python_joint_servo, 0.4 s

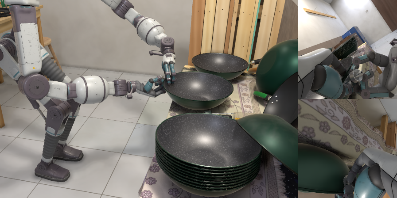R joints 33 17 -48 90 -104 -18 -45, 659 81 640, 79 27 55, 38 48 -79, 0, tips 24 44 133, 27 72 135, 9 54 93. L joints 63 48 -62 90 129 -31 -89, 673 106 629, 20 -47 -86, -25 82 -51, 3, tips 25 -55 153, 26 -94 156, 3 -63 151. Torso joints 394. Base. Camera 923 -1478 1347, -20 87 -46, 97 23 2
right.servo_j([0.583, 0.288, -0.840, 1.567, -1.807, -0.313, -0.790])
right.gripper.move(0.000)
right.move_thumb(0.024, 0.044, 0.133)
right.move_index(0.027, 0.072, 0.135)
right.move_middle(0.009, 0.054, 0.093)
left.servo_j([1.096, 0.843, -1.080, 1.580, 2.251, -0.535, -1.558])
left.gripper.move(0.003)
left.move_thumb(0.025, -0.055, 0.153)
left.move_index(0.026, -0.094, 0.156)
left.move_middle(0.003, -0.063, 0.151)
torso.move(0.394)
base.move(0.000, 0.000, 0.000)

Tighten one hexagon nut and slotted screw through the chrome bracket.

right.servo_j([0.603, 0.292, -0.862, 1.537, -1.834, -0.333, -0.742])
right.move_thumb(0.025, 0.044, 0.133)
right.move_index(0.027, 0.072, 0.136)
left.servo_j([1.095, 0.843, -1.080, 1.578, 2.251, -0.537, -1.560])
left.gripper.move(0.000)
left.move_thumb(0.022, -0.059, 0.151)
left.move_index(0.026, -0.092, 0.156)
left.move_middle(0.004, -0.062, 0.150)
